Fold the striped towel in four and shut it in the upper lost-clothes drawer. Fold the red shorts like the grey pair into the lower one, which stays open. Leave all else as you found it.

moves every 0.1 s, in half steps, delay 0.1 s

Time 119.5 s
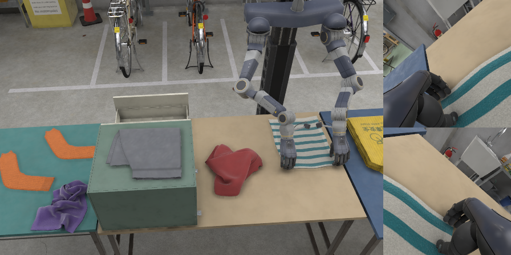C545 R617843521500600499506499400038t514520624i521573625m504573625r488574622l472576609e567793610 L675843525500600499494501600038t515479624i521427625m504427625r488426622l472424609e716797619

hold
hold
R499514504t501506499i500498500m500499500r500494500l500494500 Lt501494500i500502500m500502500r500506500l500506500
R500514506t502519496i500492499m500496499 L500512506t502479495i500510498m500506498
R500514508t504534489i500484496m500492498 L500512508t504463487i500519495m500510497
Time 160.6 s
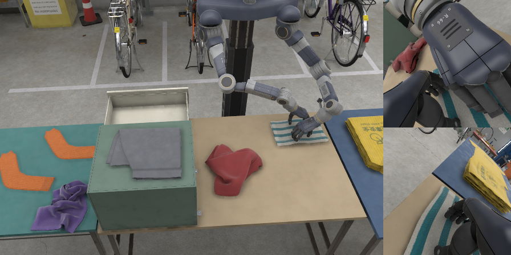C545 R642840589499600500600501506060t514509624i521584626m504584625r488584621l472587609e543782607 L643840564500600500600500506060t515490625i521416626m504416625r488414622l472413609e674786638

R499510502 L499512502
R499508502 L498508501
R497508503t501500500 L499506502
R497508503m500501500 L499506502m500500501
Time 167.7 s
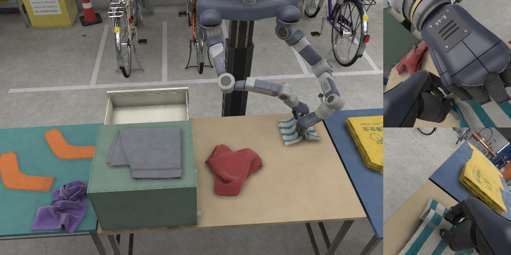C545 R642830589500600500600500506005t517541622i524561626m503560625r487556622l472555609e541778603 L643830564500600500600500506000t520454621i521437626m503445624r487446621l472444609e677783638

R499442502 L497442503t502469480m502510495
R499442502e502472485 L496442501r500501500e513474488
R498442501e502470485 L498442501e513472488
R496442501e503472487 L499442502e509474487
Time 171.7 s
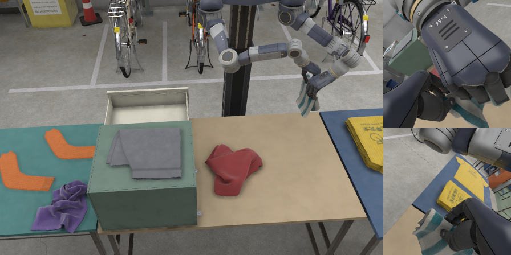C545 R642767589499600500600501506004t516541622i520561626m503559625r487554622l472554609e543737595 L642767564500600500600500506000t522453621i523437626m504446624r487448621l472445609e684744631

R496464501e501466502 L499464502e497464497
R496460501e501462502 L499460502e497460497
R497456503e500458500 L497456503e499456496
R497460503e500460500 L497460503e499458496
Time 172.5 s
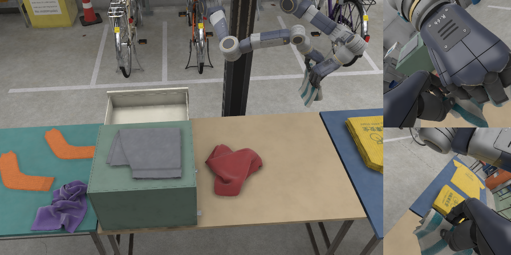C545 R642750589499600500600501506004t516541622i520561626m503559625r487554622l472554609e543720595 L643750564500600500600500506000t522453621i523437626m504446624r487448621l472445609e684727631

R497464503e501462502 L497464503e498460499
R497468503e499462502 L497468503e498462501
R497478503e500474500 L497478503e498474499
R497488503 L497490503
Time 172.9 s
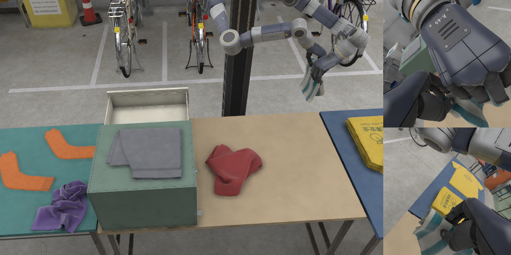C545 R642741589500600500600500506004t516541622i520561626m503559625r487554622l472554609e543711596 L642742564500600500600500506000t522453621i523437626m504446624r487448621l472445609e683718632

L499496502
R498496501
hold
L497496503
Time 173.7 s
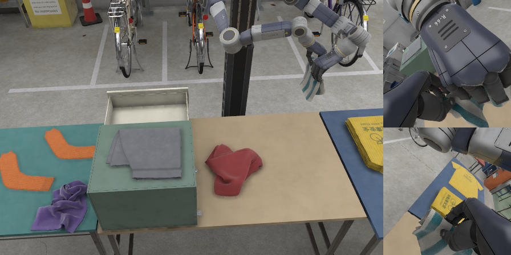C545 R642741589499600500600501506004t516541622i520561626m503559625r487554622l472554609e542711596 L642741564500600500600500506000t522453621i523437626m504446624r487448621l472445609e683718632

B501478500
B501470500
B501463500
B501457499
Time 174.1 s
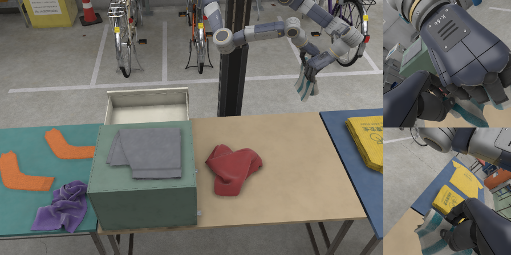C545 R632741588499600500600501506004t516541622i520561626m503559625r487554622l472554609e533711595 L632741563499600500600501506000t522453621i523437626m504446624r487448621l472445609e675717631

B501451499
B502445500
B502440500
B502437500
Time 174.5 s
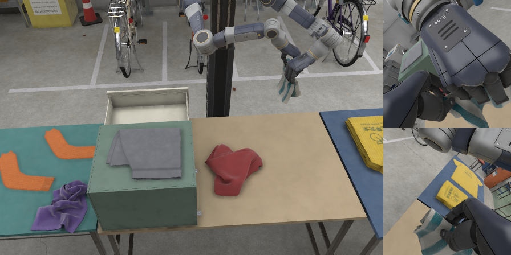C545 R609741586499600500600501506004t516541622i520561626m503559625r487554622l472554609e512711593 L609741561500600500600500506000t522453621i523437626m504446624r487448621l472445609e653717628

B501434499
B502432499
B502430500
B502430500
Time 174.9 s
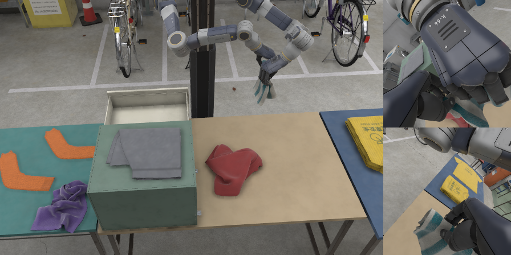C545 R579741583499600500600501506004t516541622i520561626m503559625r487554622l472554609e483711590 L579741558500600500600500505000t522453621i523437626m504446624r487448621l472445609e624718626

B502431500
B502433499
B502436500
B502440500
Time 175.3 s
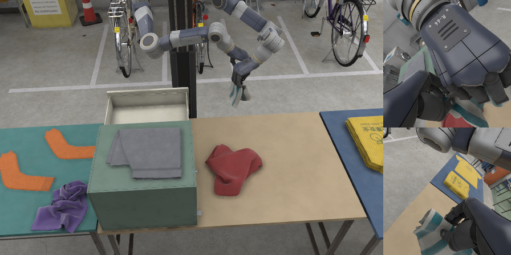C545 R549741580499600500600500506004t516541622i520561626m503559625r487554622l472554609e453711588 L549741555500600500600500505000t522453621i523437626m504446624r487448621l472445609e594718623

B501444500
B501449499
B501455500
B501462500
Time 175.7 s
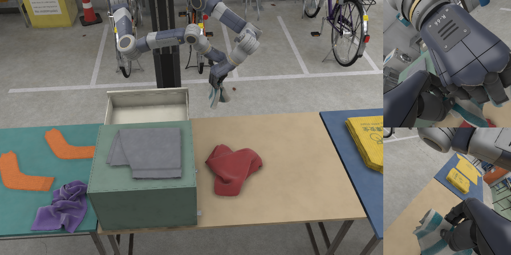C545 R524741578500600500600500506004t516541622i520561626m503559625r487554622l472554609e428711585 L525741553500600500600500505000t522453621i523437626m504446624r487448621l472445609e569718621

B501469500
B501477500
B501485500
B500493500
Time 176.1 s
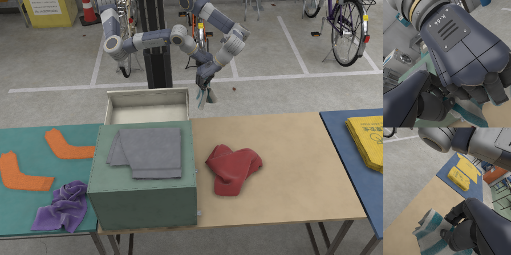C545 R512741577500600500600500506004t516541622i520561626m503559625r487554622l472554609e414711584 L512741552500600500600500505000t522453621i523437626m504446624r487448621l472445609e555718619

hold
hold
hold
hold
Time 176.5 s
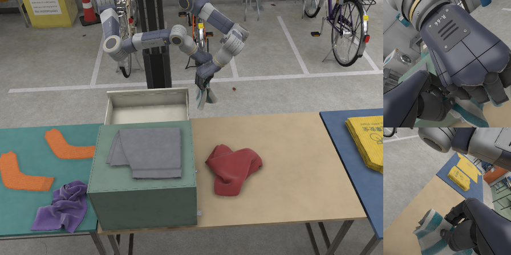C545 R512741577499600500600501506004t516541622i520561626m503559625r487554622l472554609e412711584 L512741552500600500600500505000t522453621i523437626m504446624r487448621l472445609e553717619

hold
hold
R488498501 L489498499
R483498498 L483498498
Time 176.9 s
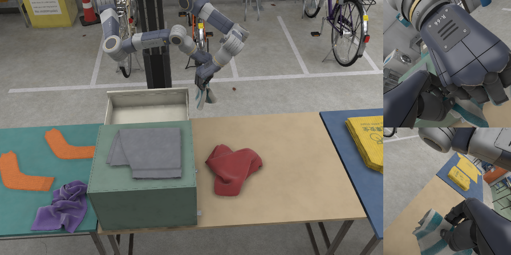C545 R511741577499600500600501506004t516541622i520561626m503559625r487554622l472554609e411711584 L511741552500600500600500505000t522453621i523437626m504446624r487448621l472445609e553717619

R471500493 L472498495
R462498492 L460498492
R454498490 L453500488
R449500489 L451500489
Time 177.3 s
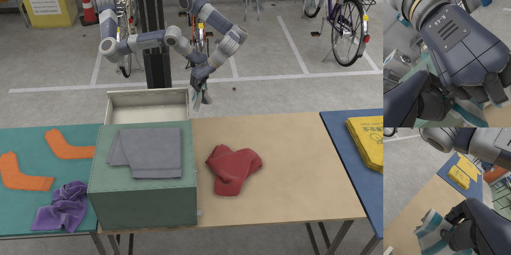C545 R505741575500600500600500506004t516541622i520561626m503559625r487554622l472554609e407712583 L505741550500600500600500505000t522453621i523437626m504446624r487448621l472445609e551718617

R450500491 L452500491
R452500493 L452498493
R453502494500500500500e458508499 L453500494e486494481
R453502496e456508500 L453502496
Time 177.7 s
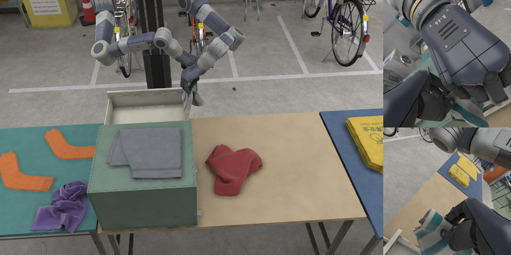C545 R494741573500600500600500506004t516541622i520561626m503559625r487554622l472554609e398715583 L495741548500600500600500505000t522453621i523437626m504446624r487448621l472445609e547718612

R452502499e459512503 L452502499
R450506499e458516507 L450506499
R450512499e457518510 L448512500
R450518499 L450518499
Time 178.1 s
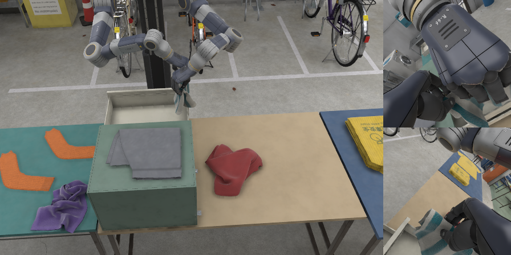C545 R484743572500600500600500506004t516541622i520561626m503559625r487554622l472554609e389718584 L485743547500600500600500505000t522453621i523437626m504446624r487448621l472445609e544718609

R454522500 L456522500
R460524499 L461524501
R469528500 L467528501
R473532501 L473532501
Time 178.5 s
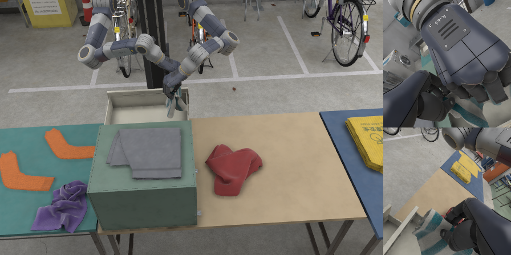C545 R475748571500600500600500506004t516541622i520561626m503559625r487554622l472554609e380723587 L475748546500600500600500505000t522453621i523437626m504446624r487448621l472445609e540720607

R475536501 L477536500
R480540501 L480540501
R484542502 L482542503
R488540501e485518514 L488540501
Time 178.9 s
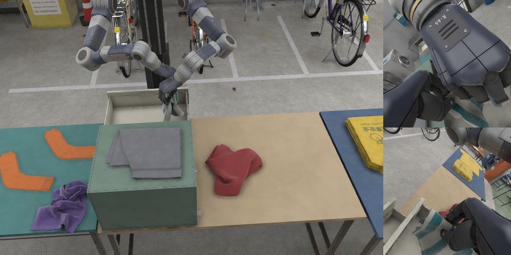C545 R470757571500600500600500506004t516541622i520561626m503559625r487554622l472554609e376729591 L471757546500600500600500505000t522453621i523437626m504446624r487448621l472445609e537724607

R490532501e489512511 L492532502
R494522502e494510508 L497522503
R499512502e497506505 L499510502
L499502502
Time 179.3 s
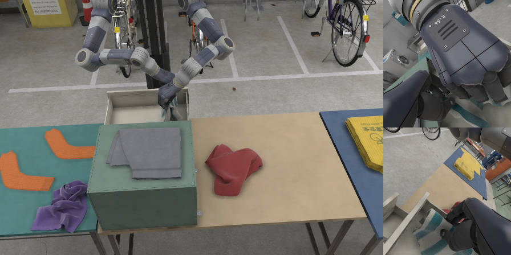C545 R469763571500600500600500506004t516541622i520561626m503559625r487554622l472554609e374732594 L469763546500600500600500505000t522453621i523437626m504446624r487448621l472445609e535728608

hold
hold
hold
hold
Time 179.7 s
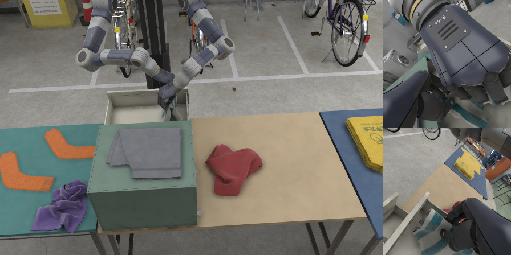C545 R469763571500600500600500506004t516541622i520561626m503559625r487554622l472554609e374732594 L469763546500600500600500505000t522453621i523437626m504446624r487448621l472445609e535728608

L501498502
R501498504
L501498504499498498500
hold
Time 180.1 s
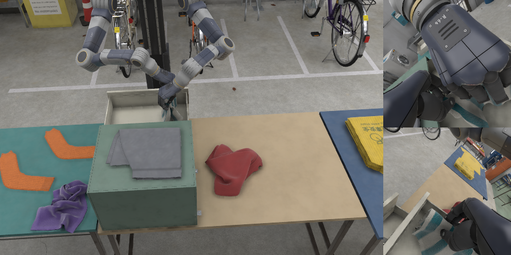C545 R469763571500600500600500506004t516541622i520561626m503559625r487554622l472554609e374732594 L469763546500600500600500506000t522453621i523437626m504446624r487448621l472445609e535728608

L499498502500500500500
hold
hold
hold
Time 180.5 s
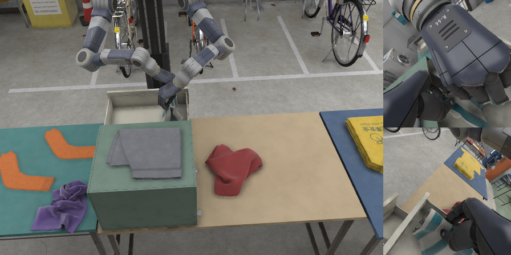C545 R469763571500600500600500506004t516541622i520561626m503559625r487554622l472554609e374732594 L469763546500600500600500506000t522453621i523437626m504446624r487448621l472445609e535728608

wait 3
R497500503
R494502502 L494502502
R490506501 L490506503
R484512502 L484512502
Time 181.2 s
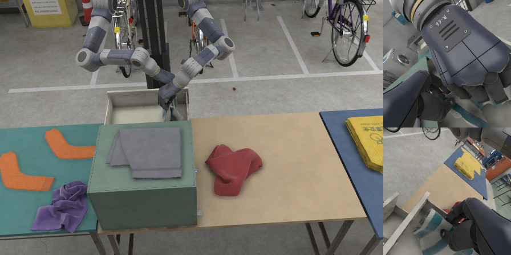C545 R469764571500600500600500506004t516541622i520561626m503559625r487554622l472554609e374732594 L469763546500600500600500506000t522453621i523437626m504446624r487448621l472445609e535728608

R480516503498500499500 L480516501e492498492
R477518500 L477518500
R475518499 L475518501
R473518501 L473518501
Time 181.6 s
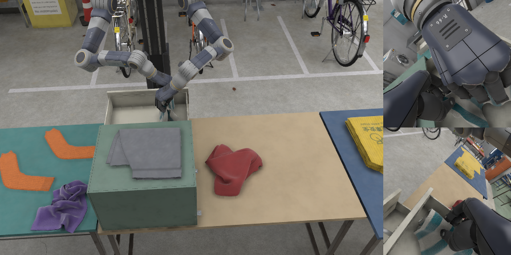C545 R465767571500600499600500506004t516541622i520561626m503559625r487554622l472554609e370735597 L465767546500600500600500506000t522453621i523437626m504446624r487448621l472445609e533728607

R471516502 L473518499
R471516502 L471516500
R471516500 L469514502
R469514500 L471514502
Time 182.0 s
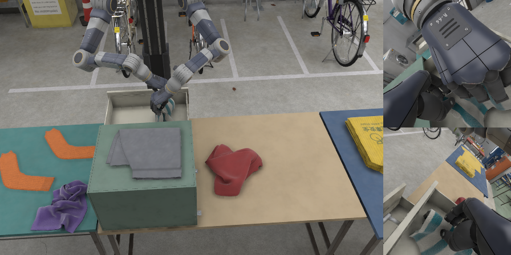C545 R459771570501600499600500506004t516541622i520561626m503559625r487554622l472554609e366738601 L459771545500600500600500506000t522453621i523437626m504446624r487448621l472445609e529730605

R469514500e479504514 L471514500
R471514500 L471512500
R471514500 L471514500
R471514502 L471514500
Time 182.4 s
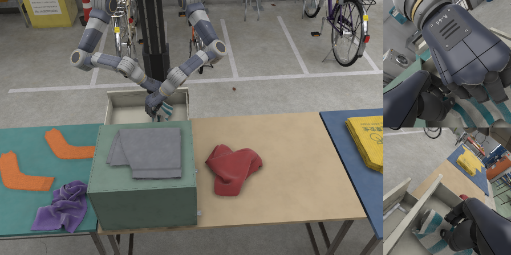C545 R452775570500600499600500506004t516541622i520561626m503559625r487554622l472554609e362739605 L453774545500600500600500506000t522453621i523437626m504446624r487448621l472445609e525731604

R471514502 L471516502
R471516502 L471516502
R473518501 L473518501
R473518501 L473518501
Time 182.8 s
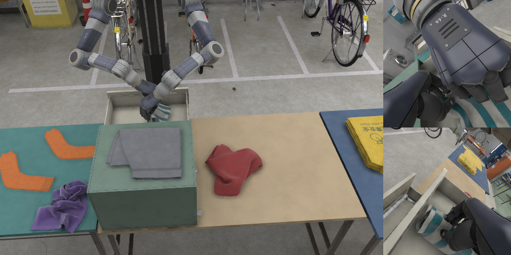C545 R446778570501600499600500506004t516541622i520561626m503559625r487554622l472554609e359742610 L446778545500600500600500506000t522453621i523437626m504446624r487448621l472445609e521731602

R473518499 L473518501e481496491
R473518499 L475516501
R473518501 L473516501
R473516501 L473516501
